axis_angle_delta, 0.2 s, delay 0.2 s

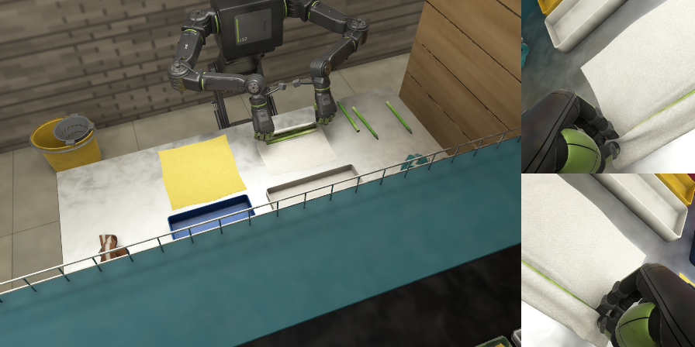R 542 -105 911, -25 0 -97, 97 1 -25, 0, tips 15 46 122, 22 56 125, 4 54 124, -13 50 122, -28 53 109. L 543 120 913, -25 0 -97, -97 -1 25, 0, tips 16 -45 122, 20 -58 126, 4 -53 124, -12 -51 122, -27 -52 109. Base. Camera 1711 -509 2164, -61 20 -77, 33 94 -2

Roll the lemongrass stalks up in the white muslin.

right position: 1.7 0.0 -1.2; rotation: -0.06 1.00 -0.02 4.9; thumb: 0.3 2.0 -1.0; index: -0.2 -1.5 -0.6; middle: 0.0 -0.4 -0.2; ring: 0.0 0.0 0.0; little: 0.0 -0.1 0.0
left position: 1.7 0.0 -1.1; rotation: -0.01 1.00 0.00 4.7; gripper: 0.0; thumb: 0.2 -2.0 -1.0; index: -0.1 1.7 -0.7; middle: 0.0 0.4 -0.2; ring: 0.0 0.0 0.0; little: 0.0 0.0 0.0
base: 0.0 0.0 0.0
